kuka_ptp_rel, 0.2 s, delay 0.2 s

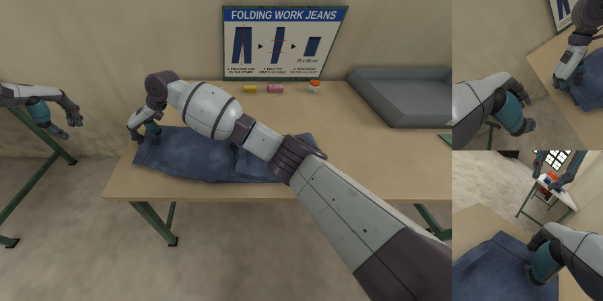R joints 94 0 -63 75 69 -73 -26, 715 298 821, 1 -4 -100, 1 100 -4, 25, tips 22 39 151, 30 82 153, 6 87 154. L joints 64 91 -29 121 71 -60 35, 632 476 966, 0 0 -100, -100 1 0, 36, tips 21 -30 153, 30 -86 155, 6 -86 154. Torso joints 363. Base. Head 0 49. Camera 235 0 1311, 66 0 -75, 0 -100 0

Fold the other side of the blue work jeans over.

R: PTP_REL {A1 -0.10, A2 0.26, A3 0.05, A4 0.30, A5 0.02, A6 -0.06, A7 0.00}
R: GRIP(27.3)
R: SET_thumb({thumb_x -0.1, thumb_y -1.3, thumb_z 0.7})
L: GRIP(36.2)
